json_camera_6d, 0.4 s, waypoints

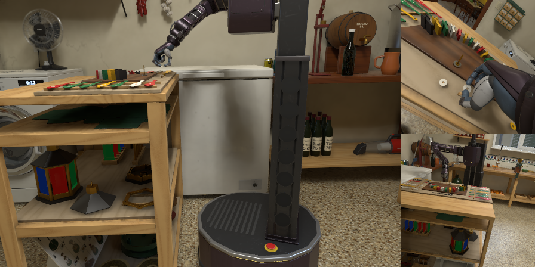R -175 -299 1316, 2 99 10, -100 2 -1, 7, tips 14 23 91, 16 47 91, 6 37 55, -8 34 50, -18 34 45. Base. Camera 944, -2 -96 -27
{"arm": {"position": [-0.175, -0.299, 1.316], "rotation": [0.017, 0.098, -0.995, -1.000, 0.021, -0.014], "gripper": 0.007, "thumb": [0.014, 0.023, 0.091], "index": [0.016, 0.047, 0.091], "middle": [0.006, 0.037, 0.055], "ring": [-0.008, 0.034, 0.050], "little": [-0.018, 0.034, 0.045]}, "base": [0.000, 0.000, 0.000]}

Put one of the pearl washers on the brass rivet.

{"arm": {"position": [-0.176, -0.305, 1.313], "rotation": [0.025, 0.098, -0.995, -0.999, 0.025, -0.023], "gripper": 0.003, "thumb": [0.014, 0.025, 0.089], "index": [0.016, 0.043, 0.090], "middle": [0.006, 0.036, 0.056], "ring": [-0.008, 0.034, 0.050], "little": [-0.018, 0.034, 0.045]}, "base": [0.000, 0.000, 0.000]}
